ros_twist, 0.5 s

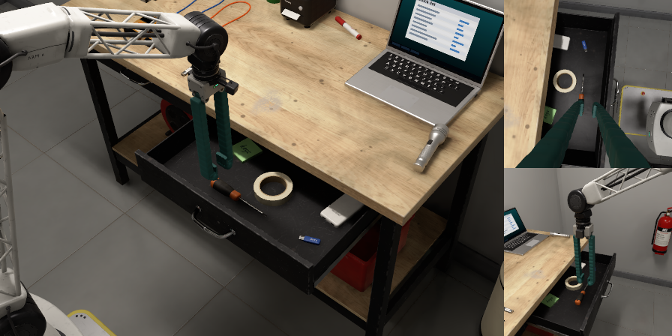R 690 -113 150, -1 0 -100, -100 1 1, 29. Camera -112 -1041 1383, 50 49 -72, 66 -75 -5

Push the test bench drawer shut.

twist: {linear: {x: -0.211, y: -0.070, z: 0.026}, angular: {x: 0.00, y: 0.06, z: 0.00}}
gripper: {position: 0.000}
